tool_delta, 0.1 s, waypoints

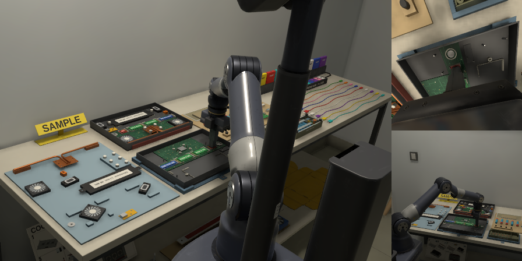R 145 773 1484, 0 100 0, 72 0 -69, 0. Base. Camera 809, 5 44 90, 99 -10 0

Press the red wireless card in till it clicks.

R489501461500500500500 B500500500
